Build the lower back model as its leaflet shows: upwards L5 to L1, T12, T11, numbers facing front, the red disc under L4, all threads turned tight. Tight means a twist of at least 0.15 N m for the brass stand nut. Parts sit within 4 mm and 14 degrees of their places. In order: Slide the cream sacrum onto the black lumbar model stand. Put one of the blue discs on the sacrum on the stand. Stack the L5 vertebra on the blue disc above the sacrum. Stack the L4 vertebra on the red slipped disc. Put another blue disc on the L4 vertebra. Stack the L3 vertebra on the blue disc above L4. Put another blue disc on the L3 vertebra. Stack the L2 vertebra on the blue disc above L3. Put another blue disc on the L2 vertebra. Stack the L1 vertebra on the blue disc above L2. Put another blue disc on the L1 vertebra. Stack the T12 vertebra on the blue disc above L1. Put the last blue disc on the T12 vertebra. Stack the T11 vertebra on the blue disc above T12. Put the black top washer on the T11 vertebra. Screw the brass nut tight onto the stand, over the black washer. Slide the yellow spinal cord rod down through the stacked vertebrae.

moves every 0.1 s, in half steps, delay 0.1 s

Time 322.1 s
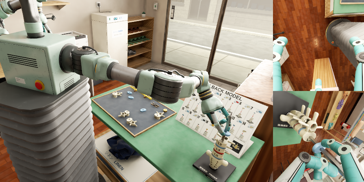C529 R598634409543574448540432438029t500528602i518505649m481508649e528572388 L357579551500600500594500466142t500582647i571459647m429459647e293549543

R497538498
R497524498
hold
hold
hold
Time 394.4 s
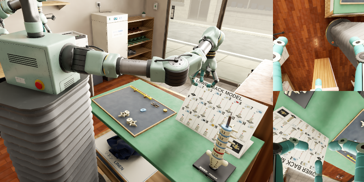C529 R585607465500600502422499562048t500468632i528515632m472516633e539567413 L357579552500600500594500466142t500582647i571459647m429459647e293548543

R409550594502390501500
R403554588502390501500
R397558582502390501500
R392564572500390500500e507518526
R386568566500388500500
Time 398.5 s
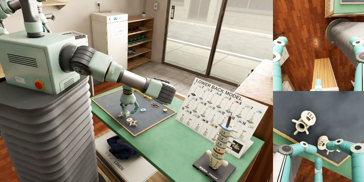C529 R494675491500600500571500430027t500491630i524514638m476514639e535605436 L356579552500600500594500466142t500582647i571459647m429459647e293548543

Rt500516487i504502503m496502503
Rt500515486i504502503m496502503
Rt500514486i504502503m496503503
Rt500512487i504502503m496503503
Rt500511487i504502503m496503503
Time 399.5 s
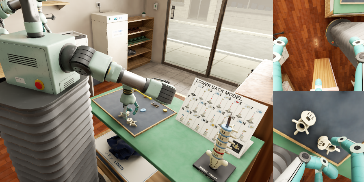C529 R494675491500600500571500430055t500527600i534520647m466520647e535605436 L356579552500600500594500466142t500582647i571459647m429459647e293548543

R499536497t500501502
R498550499
R499548497
R499540497
R501524498
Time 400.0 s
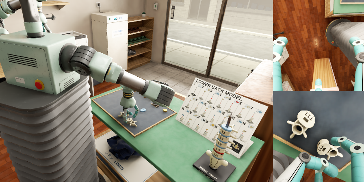C529 R494682491500600500571500430056t500529602i534520647m466520647e534608435 L356579552500600500594500466142t500582647i571459647m429459647e293548543

hold
hold
hold
hold
Ri492495500m508495500
Ri491495501m508495501
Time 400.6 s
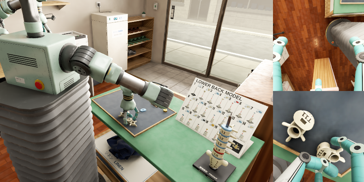C529 R494685491500600500571500430056t500529602i534520647m466520647e533610435 L356579552500600500594500466142t500582647i571459647m429459647e293548543

Ri491495500m508495501
Ri490494499m509494500
Ri492495499m509495499
Ri489494498m511494498
Ri488496498m512495498
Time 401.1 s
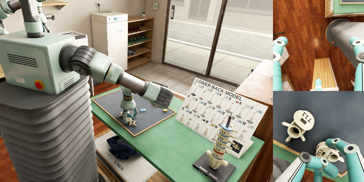C529 R494685491500600500571500430040t500529602i525512648m475513648e533610435 L356579552500600500594500466142t500582647i571459647m429459647e293548543

Ri487497497
Ri488499497m512498497
Rm512499497
hold
hold
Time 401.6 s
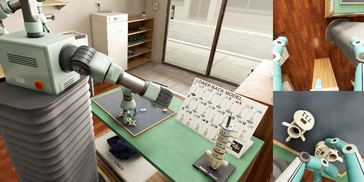C529 R494685491500600500571500430039t500529602i524511648m475510649e533610435 L356579552500600500594500466142t500582647i571459647m429459647e293548543

R498484499
R499468497
R506440499501506498500
R514416500501518498500
R536398499498542499500
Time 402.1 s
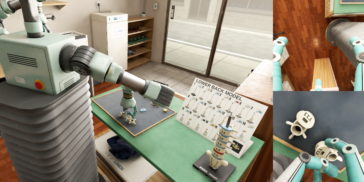C529 R494680491500600500571500429039t500529602i524511648m475511649e534608435 L356579552500600500594500466142t500582647i571459647m429459647e293549543

R557390500500566500500
R577388498500588500500
R588388496500600500500
R592388492500606500500
R593390487497610501500
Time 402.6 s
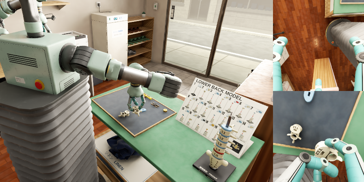C529 R506660491500600500530500405039t500529602i524511649m475511649e539593431 L356579552500600500594500466142t500582647i571459647m429459647e293548543

R594392481499610502500
R595394476499612502500
R597394473500612500500
R597396469498612499500
R596400463498610499500
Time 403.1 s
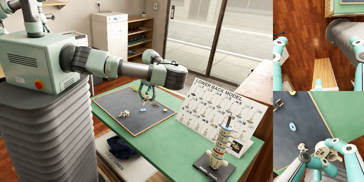C529 R524640488499600499458499409039t500529602i524511649m475511649e541577420 L356579552500600500594500466142t500582647i571459647m429459647e293548543

R596404459499610502500
R596408451499610502500
R595410446500612500500
R594412443500612500500
R592414439500610500500
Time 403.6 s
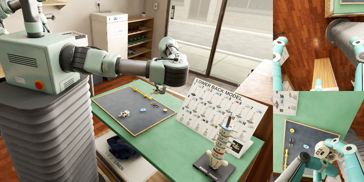C529 R543622480498600499408498460039t500529602i524511649m475511649e538568411 L356579552500600500594500466142t500582647i571459647m429459647e293549543

R592420432500610500500
R590426427500610500500
R589430421499612502500
R587434417499612502500
R585436412500612500500e485470474
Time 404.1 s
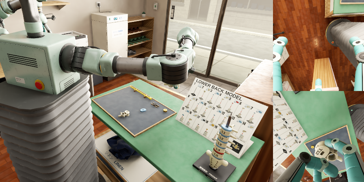C529 R561608467498600501405498532039t500529602i524511649m475511649e535561403 L357579551500600500594500466142t500582647i571459647m429459647e293549543

R583442408498610499500e486474477
R578446400500610500500
R575454394500610500500
R573458390500610500500
R572460387498612499500
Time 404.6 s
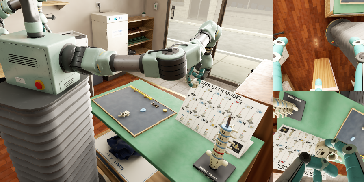C529 R577598449498600502452497587039t500529602i524511649m475511649e532555397 L357579551500600500594500466142t500582647i571459647m429459647e293548543

R567464384498612499500e484464488
R563470379499612497500
R559476372501610498500
R553484366501610498500
R550488366501606498500
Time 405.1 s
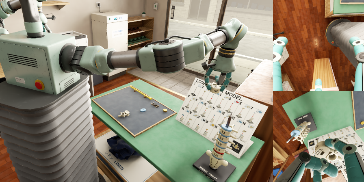C529 R590593426500600503523497597039t500529602i524511649m475511649e529547394 L357579552500600500594500466142t500582647i571459647m429459647e293548543

R545496375498598499500
R535510402498578499500
R524524430498554499500
R512532462498532499500
R504528482
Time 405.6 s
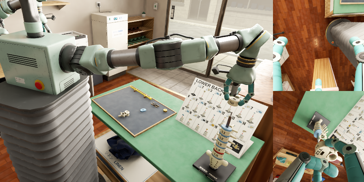C529 R598594406501600503571497570039t500529602i524511649m475511649e528545395 L357579551500600500594500466142t500582647i571459647m429459647e293549543

R498520492
hold
hold
hold
hold
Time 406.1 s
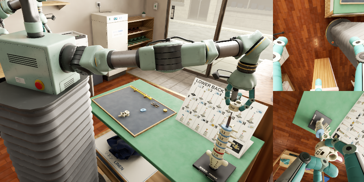C529 R599598405502600502574497567039t500529602i524511649m475511649e528547394 L357579551500600500594500466142t500582647i571459647m429459647e293549543

hold
hold
R496496500
R494494499
hold
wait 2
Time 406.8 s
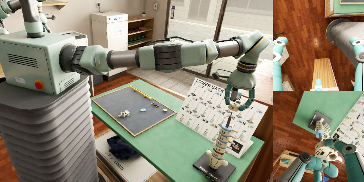C529 R599598405502600502574497567039t500529602i524511649m475511649e528547394 L357579551500600500594500466142t500582647i571459647m429459647e293549543

hold
R497500498
R498502499501498498500
R498506499501496498500
R497508501498494499500
R496512500498494499500
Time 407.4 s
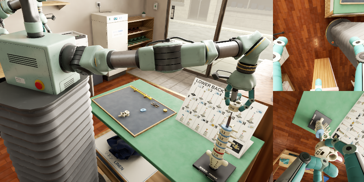C529 R599599405502600502573497568039t500529602i524511649m475511649e528547393 L357579551500600500594500466142t500582647i571459647m429459647e293549543

R496512500498494499500
R497512498
R497512498
R497510498500498500500
R496510500
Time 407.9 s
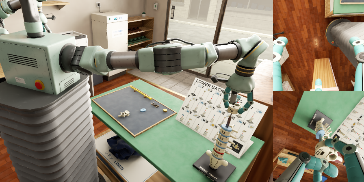C529 R599602405503600501571497570039t500529602i524511649m475511649e528548392 L357579551500600500594500466142t500582647i571459647m429459647e293549543

R497506501
hold
hold
R497498498
hold
hold
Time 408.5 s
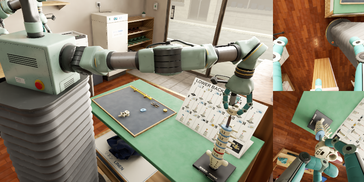C529 R599603405502600501571497571039t500529602i524511649m475511649e528549392 L357579551500600500594500466142t500582647i571459647m429459647e293549543

R497504498
R497512498501500498500
R497522498503500495500
R495528497509500489500
R494528494520500479500
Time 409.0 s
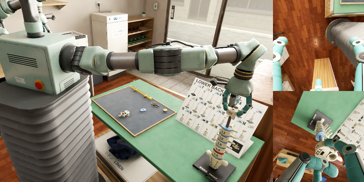C529 R599605405503600502571497570039t500529602i524511649m475511649e528550391 L357579551500600500594500466142t500582647i571459647m429459647e293549543

R493524493530500471500
R491522492537500464500
R490520494541500460500e427548401
R490522494543500458500
R492526495543500458500
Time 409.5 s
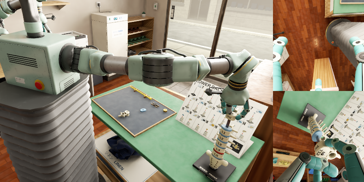C529 R598610405521596519568472568039t500529602i524511649m475510649e518553377 L356579551500600500594500466142t500582647i571459647m429459647e293549543

R493534496538500462500
R493542496532500468500
R495550497523500479500
R496552500
R496542500
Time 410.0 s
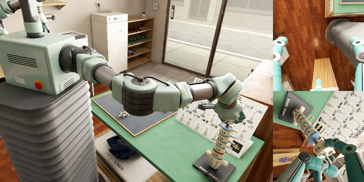C529 R598617404542581540558442557038t500529602i524511649m475511649e505567363 L356579551500600500594500466142t500582647i571459647m429459647e293549543

R497528498
R497514498
hold
hold
hold
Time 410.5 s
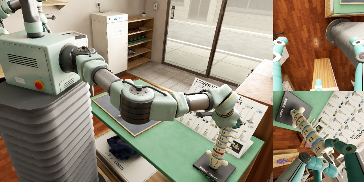C529 R598623405543580542557439556038t500529602i524511649m475511649e504572363 L357579552500600500594500466142t500582647i571459647m429459647e293549543

hold
Ri510506500m490506500
hold
hold
Ri508505499m492505499
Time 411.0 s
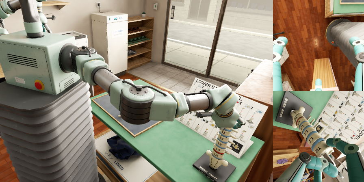C529 R598623405543580542557440556047t500529602i529515649m470514649e504572363 L357579551500600500594500466142t500582647i571459647m429459647e293549543

Ri503503498m497503498
Rm500502498
Ri499501499
Rm501501499
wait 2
R489492491
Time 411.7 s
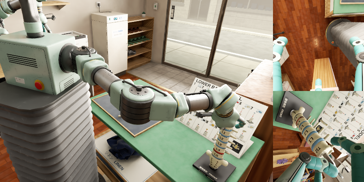C529 R598623405543580542557440556056t500529602i534520647m466519646e505572363 L357579551500600500594500466142t500582647i571459647m429459647e293549543

R480484483
R463472465
R448460451
R429448440497498501500
R415444443494492506500
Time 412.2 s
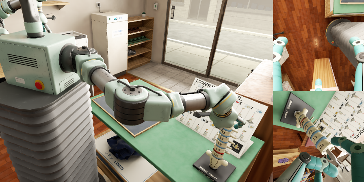C529 R593619400543580542557440556056t500529602i534520647m466519646e500571360 L357579551500600500594500466142t500582647i571459647m429459647e293549543

R406448484483480516500
R400462532470464526500
R398480588455448535500
R397496620443436538500e566394557
R402512635438426535500
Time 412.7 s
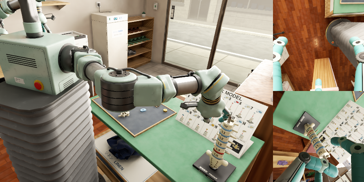C529 R575612402526590534551457575056t500529602i534520647m466519646e493558356 L356579551500600500594500466142t500582647i571459647m429459647e293548543

R408526636438418527500
R418536635446410518500
R425544639457404509500
R436552649472400504500e599526587
R444558658486400500500e599554590
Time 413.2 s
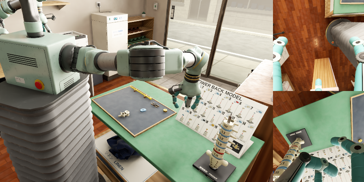C529 R558618427501600504504496600056t500529602i534520647m466519646e510545372 L357579552500600500594500466142t500582647i571459647m429459647e293548543

R450566664494400499500e599570599
R453570666498398499500e595578609
R451576665500398500500e589582619
R448582663502398501500e582590626
R446586659502400501500
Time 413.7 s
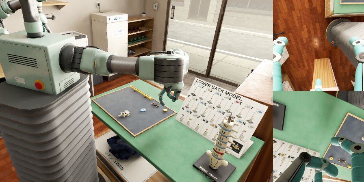C529 R549632459500600499441500581056t500529602i534520647m466519646e529556390 L357579552500600500594500466142t500582647i571459647m429459647e293549543

R442590654503402499500
R440592653503404499500
R436598649501404498500
R431598648501406498500
R426600645501406498500
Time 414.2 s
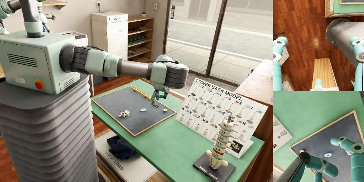C529 R539650488499600499404500528056t500529602i534520647m466519646e540574417 L357579552500600500594500466142t500582647i571459647m429459647e293548543

R422600640501408498500
R418600635503410499500
R422600621503420499500
R429596602502430501500
R448582572500452500500
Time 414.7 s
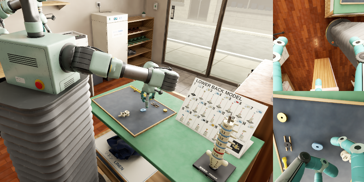C529 R525670515500600500405499470056t500529602i534520647m466519646e539593445 L356579552500600500594500466142t500582647i571459647m429459647e293548543

R469562542501470498500
R484538518
hold
hold
hold
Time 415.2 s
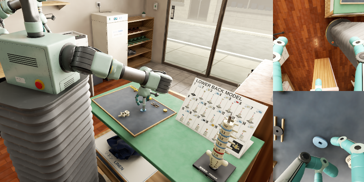C529 R520680522500600500411500454056t500529602i534520647m466519646e534602456 L356579552500600500594500466142t500582647i571459647m429459647e293548543

hold
hold
hold
R501496498
hold
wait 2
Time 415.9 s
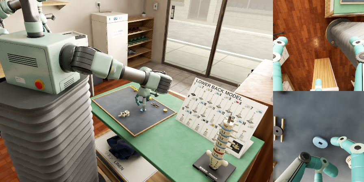C529 R520680522500600500411500454056t500529602i534520647m466519646e534603456 L356579552500600500594500466142t500582647i571459647m429459647e293548543

hold
Rt500477520i494497489m506497489
Rt500447530
Rt500453524i494497489m506497489
Rt500465511i497498494m503498494
Rt500484503m502499497
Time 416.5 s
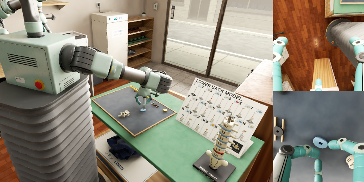C529 R520680522500600500411500454036t500486630i528516636m472516636e534603456 L356579552500600500594500466142t500582647i571459647m429459647e293548543

hold
hold
hold
R499504497
R499514497
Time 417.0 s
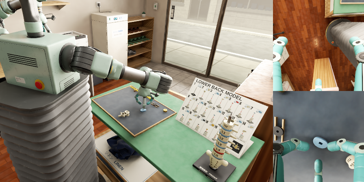C529 R520680522500600500411500454043t500470633i525515633m474515633e534603456 L356579552500600500594500466142t500582647i571459647m429459647e293548543

R501528498
R501544498500498500500
R501548498
R499544497
R499530497
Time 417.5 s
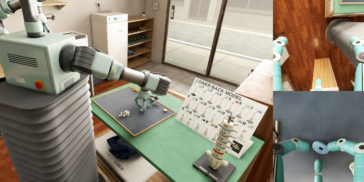C529 R520687522500600500412500453043t500470633i525515633m474515633e533605456 L356579552500600500594500466142t500582647i571459647m429459647e293548543

hold
R498506499
hold
hold
hold
Rt500501500i496498500m504498500
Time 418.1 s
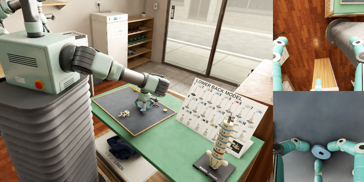C529 R520690522500600500412500453043t500470633i525515633m474515633e532608457 L356579552500600500594500466142t500582647i571459647m429459647e293548543

Rt500502500i495497500m505497500
Rt500504500
Rt500506500i495497500m505497500
Ri495497500m505497500
Rt500504500i495497500m505497500
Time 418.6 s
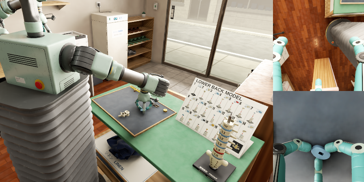C529 R520690522500600500412500453031t500475633i520511633m480512633e532608457 L356579552500600500594500466142t500582647i571459647m429459647e293548543

Rt500503500i500500499m500500499
Rt500500499i497499498m503499498
Rt500502498i493497496m507497496
R499498497t500504496i490495494m510495494
R499496497t500506497i489495494m511495494
R499484497t500505497
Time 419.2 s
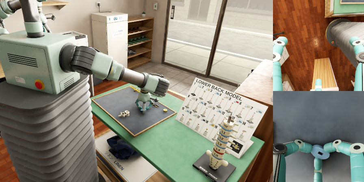C529 R520690522500600500412500453028t500478632i519510633m481510633e532608457 L356579552500600500594500466142t500582647i571459647m429459647e293548543

R499466497500502500500
R501438491500508500500
R504414482500518500500t500504498
R512396458500540500500
R517388435501564503500
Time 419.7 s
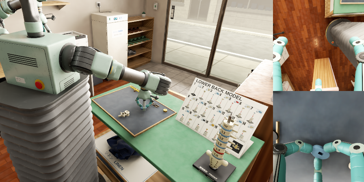C529 R520683521500600500410500456027t500478631i519510633m481510633e534604455 L356579552500600500594500466142t500582647i571459647m429459647e293548543

R523384413501586503500
R525382400499600502500
R527382396499608502500
R527384396499610502500
R526386401499612502500
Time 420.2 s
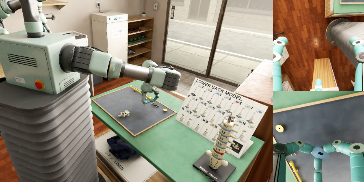C529 R525662507500600500400500507027t500478631i519510633m481510633e540589439 L356579551500600500594500466142t500582647i571459647m429459647e293548543

R526388405499612502500
R526390408501612503500
R527392411501612503500t500504499i489496494m512496494
R532396414501612503500
R536400419499610502500
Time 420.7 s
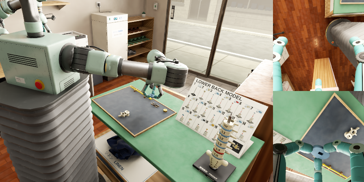C529 R530641489499600501431499572027t500478631i519510633m481510633e540574419 L356579552500600500594500466142t500582647i571459647m429459647e293548543

R541404422499610502500
R545408424500610500500
R552412424500612500500e472468431
R558416425500612500500e473474438
R566420424500612500500i488496493m512497493
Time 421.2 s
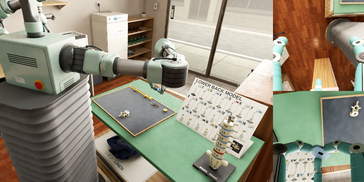C529 R538623474500600502497498600027t500478632i519510633m481510633e535565402 L356579552500600500594500466142t500582647i571459647m429459647e293548543

R574426423500610500500
R579430422500610500500
R583434420500610500500
R591440415501610498500e474464465
R598446408501610498500e477466472
